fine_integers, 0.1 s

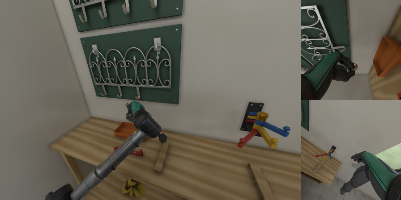R 420 -349 563, 0 0 -100, 100 0 0, 96, tips 15 -12 123, 21 106 124, 4 106 125, -13 107 122, -28 104 102. L 571 307 178, 16 85 -50, -95 -1 -32, 0, tips 15 -40 124, 24 -53 125, 6 -55 125, -10 -43 56, -22 -42 51. Base. Head 21 14. Camera 178 33 468, 85 34 -41, 34 -94 -7
41973,-34863,56309,22217,22201,-11,9600,1496,-1202,12307,2111,10563,12425,395,10632,12533,-1254,10667,12163,-2814,10435,10223,57061,30719,17783,-16583,13746,6025,0,1480,-4030,12400,2396,-5342,12546,592,-5455,12529,-993,-4332,5552,-2195,-4233,5061,0,0,0,3580,2426

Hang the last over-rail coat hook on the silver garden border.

41972,-34880,56303,22220,22210,-2,9600,1492,-1201,12307,2112,10562,12425,393,10631,12533,-1256,10666,12164,-2816,10434,10224,60502,26471,20575,-15112,12089,6926,0,1580,-5530,11900,2196,-4542,12246,585,-4748,12223,-1005,-4360,5540,-2159,-4232,5055,-2,-16,-4,3580,2410
